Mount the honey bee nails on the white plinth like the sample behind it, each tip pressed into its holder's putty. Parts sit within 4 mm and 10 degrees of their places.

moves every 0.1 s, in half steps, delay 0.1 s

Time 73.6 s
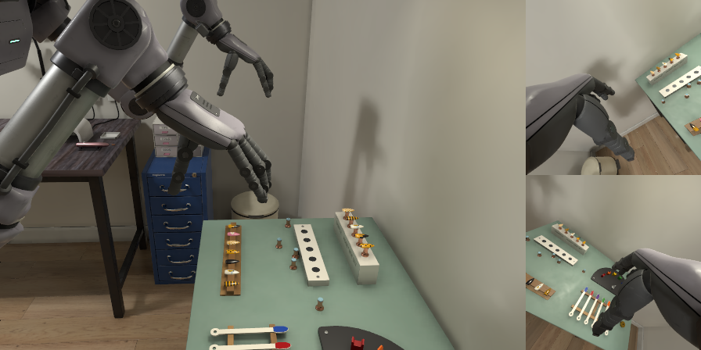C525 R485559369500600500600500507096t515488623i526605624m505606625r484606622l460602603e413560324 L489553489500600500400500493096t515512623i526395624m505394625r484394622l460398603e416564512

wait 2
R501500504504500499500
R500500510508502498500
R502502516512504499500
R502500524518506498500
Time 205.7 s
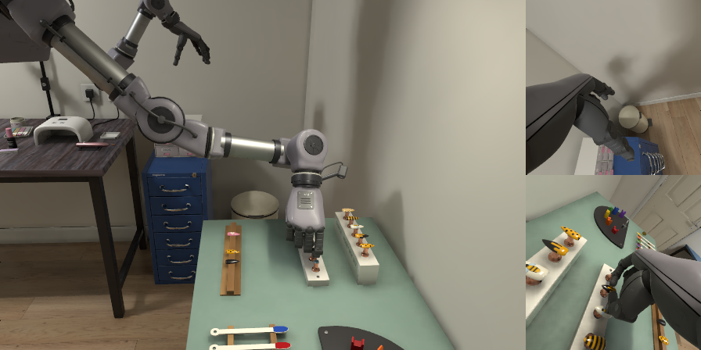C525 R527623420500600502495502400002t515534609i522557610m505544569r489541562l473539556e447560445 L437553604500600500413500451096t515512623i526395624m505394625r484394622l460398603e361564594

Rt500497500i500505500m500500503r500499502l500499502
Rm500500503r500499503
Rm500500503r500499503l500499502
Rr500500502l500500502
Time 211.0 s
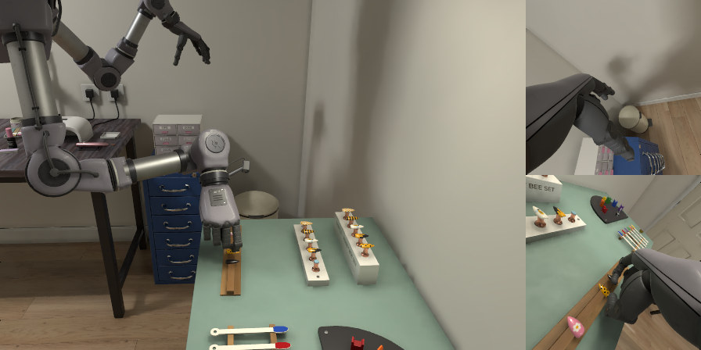C525 R483625426499600498530499404008t515530608i522562610m505543574r489540566l473538560e398579422 L437553604500600500413500451096t515512623i526395624m505394625r484394622l460398603e361564594

R504520499
R502516500
R500510500
R500506500
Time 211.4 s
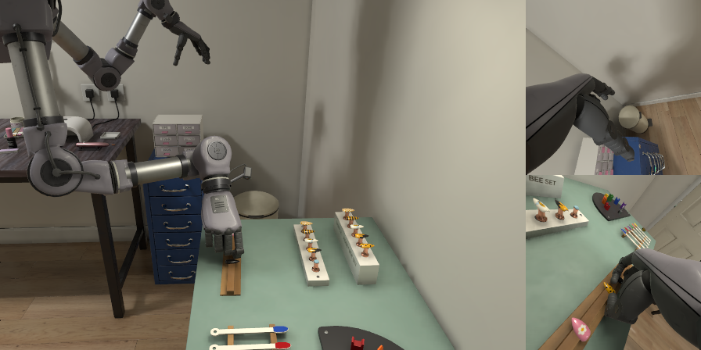C525 R483629426500600499529499404008t515530608i522562610m505543574r489540566l473538560e399580423 L437553604500600500413500451096t515512623i526395624m505394625r484394622l460398603e361564594

R500502500498500500500
hold
hold
Rt501501501i500498500
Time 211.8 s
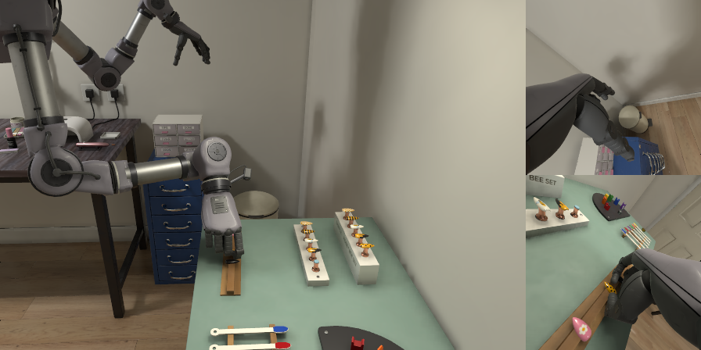C525 R483629426500600498530498404007t515530608i522562610m505543574r489540566l473538560e398580424 L437553604500600500413500451096t515512623i526395624m505394625r484394622l460398603e361564594

Rt500505501i499495500
hold
Rt500504500i499495500
R498502498i499495500
Rt501499499i500499499
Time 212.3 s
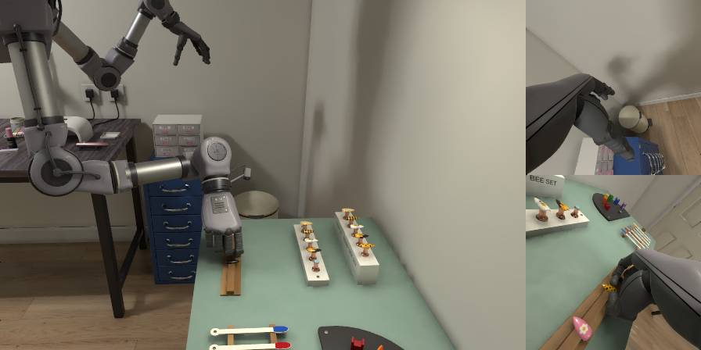C525 R484629426500600498530498404001t515534608i522557610m505543574r489540566l473538560e398580424 L437553604500600500413500451096t515512623i526395624m505394625r484394622l460398603e361564594

R498502500t501500499i500498498m500500498r500500499l500500499
R498496500t501502499i500497498m500500497r500500497l500500497
R502484498i500497499m500500497
R513470495502504500500t500503499m500500497r500500498
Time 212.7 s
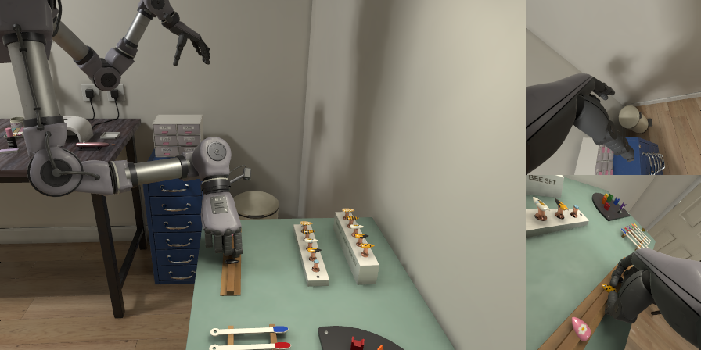C525 R483629426500600498529498404002t516533608i522556609m505543572r489540564l473538558e398580424 L437553604500600500413500451096t515512623i526395624m505394625r484394622l460398603e361564594

R528458491502510500500l500500499
R553456482502516500500r500501499
R573462474502518500500
R586470469502518498500
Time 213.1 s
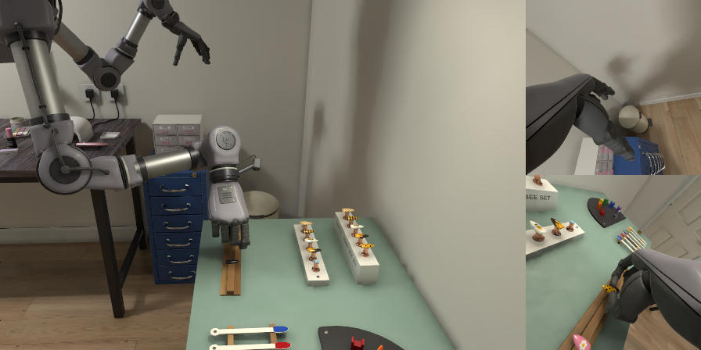C525 R489621424499600499523499403002t515533608i522556610m505544570r489541562l473538556e406578422 L437553604500600500413500451096t515512623i526395624m505394625r484394622l460398603e361564594

R590480467502518500500
R588490467502518500500
R588496469500518498500
R575500472500518498500
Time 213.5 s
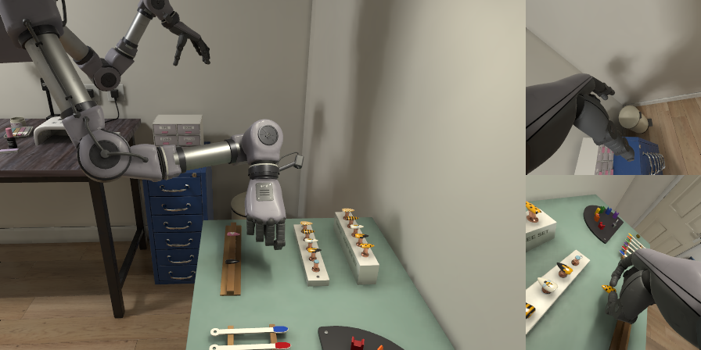C525 R509617417499600501509501400002t515533608i522556610m505543569r489541562l473538556e426571425 L437553604500600500413500451096t515512623i526395624m505394625r484394622l460398603e361564594

R559504479502518500500
R542506486500514500500
R526504493500508498500
R513504497500504498500
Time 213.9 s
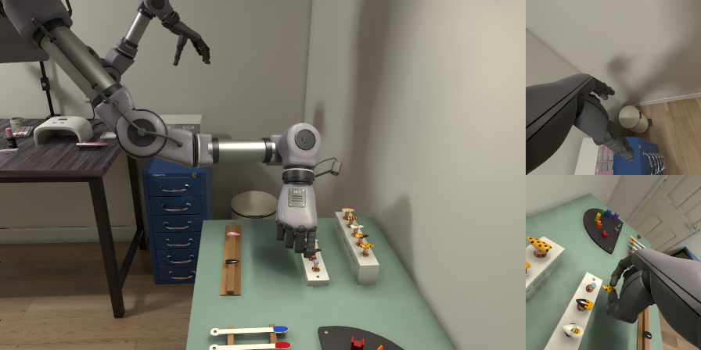C525 R522617412499600503497503400002t515533608i522556610m505543569r489541562l473538556e441563434 L437553604500600500413500451096t515512623i526395624m505394625r484394622l460398603e361564594

R505502497
hold
R502502500
hold
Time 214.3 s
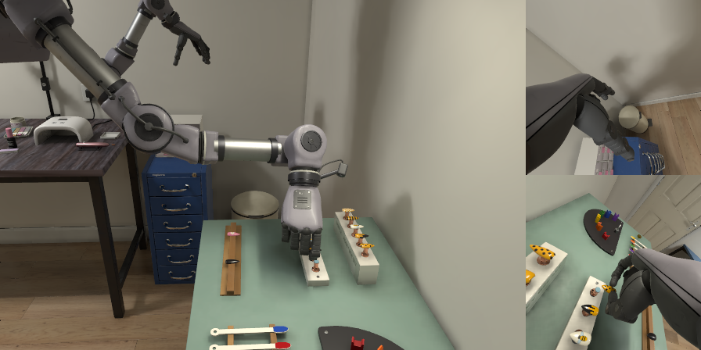C525 R524617411500600503494503400002t515533608i522556610m505543569r489541562l473538556e444561435 L437553604500600500413500451096t515512623i526395624m505394625r484394622l460398603e361564594

R500500500
R500500500
R506504499
R514508501
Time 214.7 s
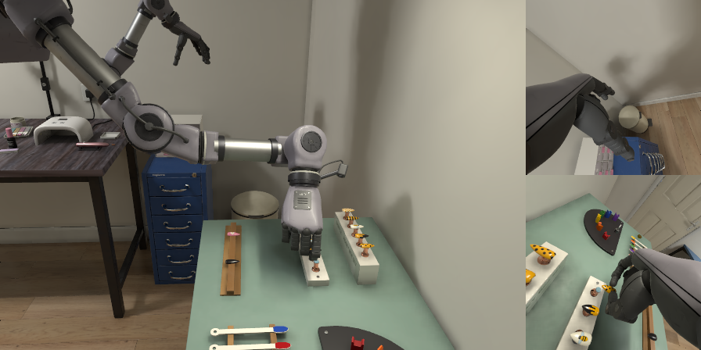C525 R525618411500600503494503400002t515533608i522556610m505543569r489541562l473538556e444561436 L437553604500600500413500451096t515512623i526395624m505394625r484394622l460398603e361564594

R516510501500498500500
R512512500
R504516499
R502516500498498500500
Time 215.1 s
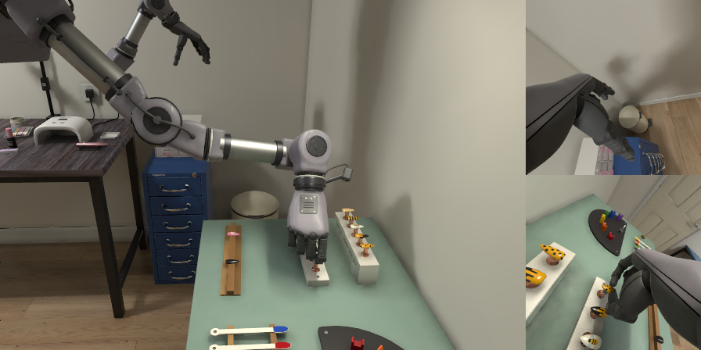C525 R527620411500600503495503400002t515533608i522556610m505543569r489541562l473538556e447559439 L437553604500600500413500451096t515512623i526395624m505394625r484394622l460398603e361564594

R502512500
R500508500500500500500
hold
hold
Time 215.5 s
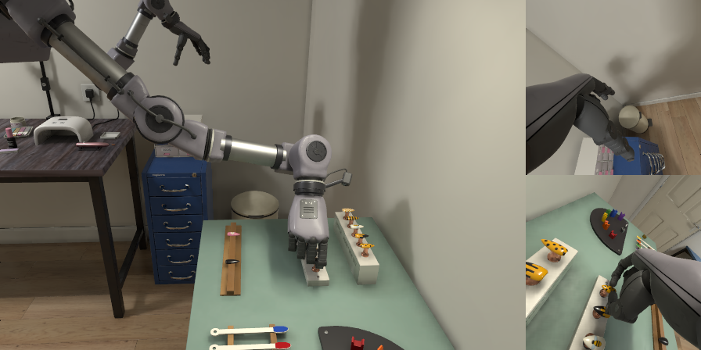C525 R528623411500600502495502400002t515533608i522556610m505543569r489541562l473538556e448558440 L437553604500600500413500451096t515512623i526395624m505394625r484394622l460398603e361564594

hold
Rt500501500i500499500
Rt500501500i500499500
Rt500499500i500501500
hold
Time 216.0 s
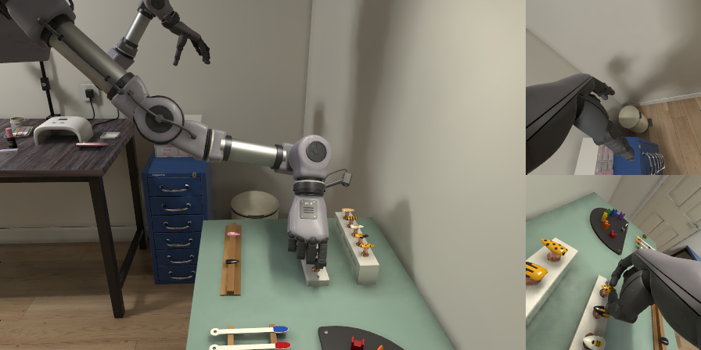C525 R528623411500600502495502400002t515533609i522556610m505543569r489541562l473538556e448558440 L437553604500600500413500451096t515512623i526395624m505394625r484394622l460398603e361564594

Rt500498500i500502500
Rt500496500i500506500m500500502r500499502l500500502
Rt500498500m500500503r500499503
Rm500500504r500499503l500500502
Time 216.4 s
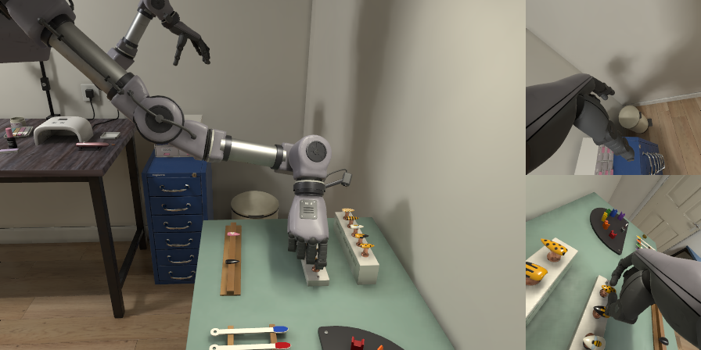C525 R528623411500600502495502400004t515532609i522558610m505543570r489541562l473538556e448558440 L437553604500600500413500451096t515512623i526395624m505394625r484394622l460398603e361564594

Rt500501500r500500502l500500502
hold
R500496500r500500501
R500490502
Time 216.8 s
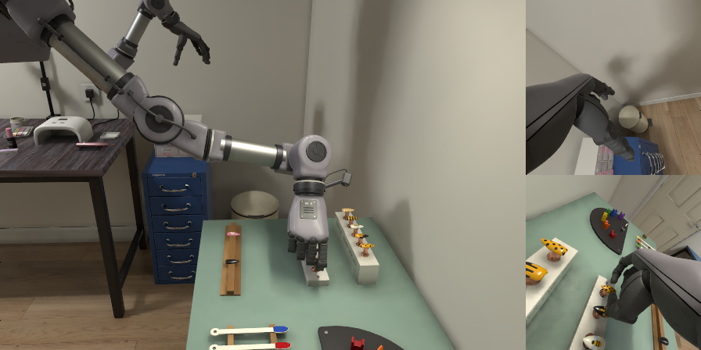C525 R528623411500600502495502400007t515531608i522562610m505543574r489540566l473538559e448558440 L437553604500600500413500451096t515512623i526395624m505394625r484394622l460398603e361564594

R501486506508500500500
R502486513522500502500
R502490519532502502500
R501494525534502503500
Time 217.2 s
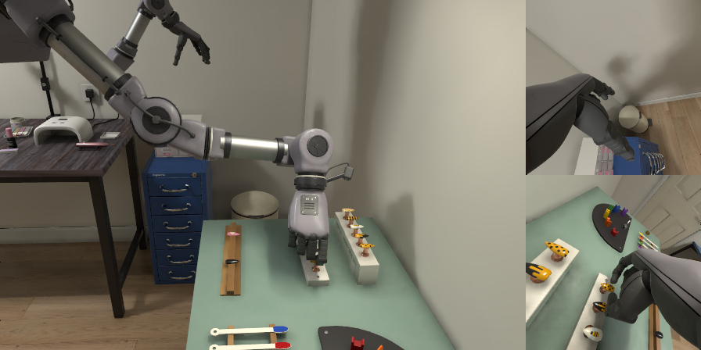C525 R528620414499599513495513401007t515531608i522562610m505543574r489540566l473538560e447558438 L437553604500600500413500451096t515512623i526395624m505394625r484394622l460398603e361564594

R500500522526500503500
R500504510512500500500
R502506502504500501500
R500506500
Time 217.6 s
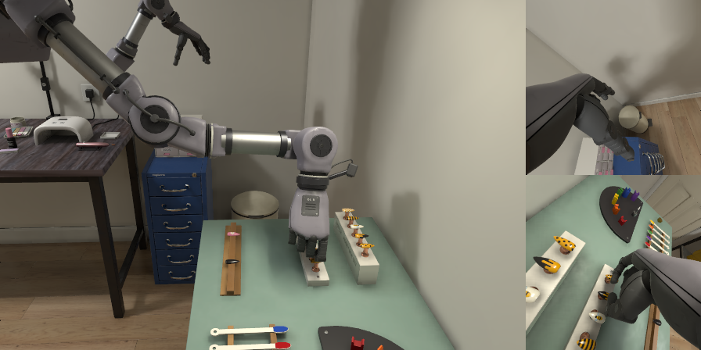C525 R528620418498596528494528404007t515531608i522562610m505543574r489540566l473538560e448557434 L437553604500600500413500451096t515512623i526395624m505394625r484394622l460398603e361564594

hold
R500504500
hold
R500500500
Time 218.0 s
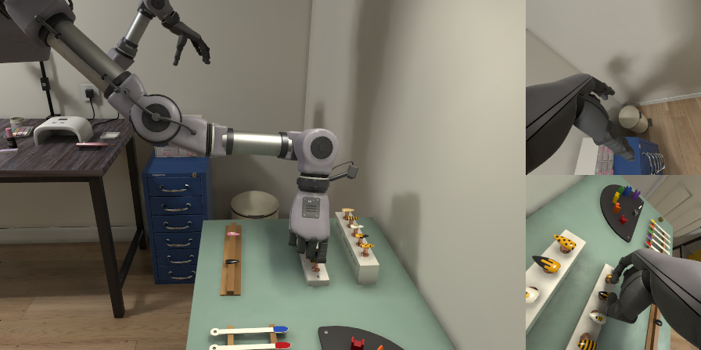C525 R528621418498596528494528404007t515531608i522562609m505543574r489540566l473538560e448557435 L437553604500600500413500451096t515512623i526395624m505394625r484394622l460398603e361564594

R498496500
R498490500
R500484500
R500478500
R500480500
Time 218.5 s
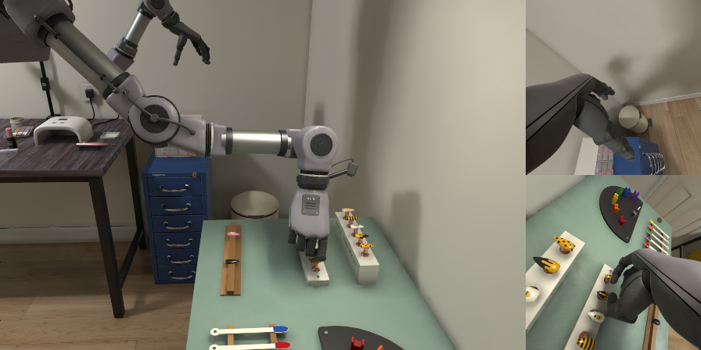C525 R528619418498596528494528404007t515531608i522562610m505543574r489540566l473538560e448557434 L437553604500600500413500451096t515512623i526395624m505394625r484394622l460398603e361564594

hold
hold
hold
R494482501496500491500t500496500i500503500
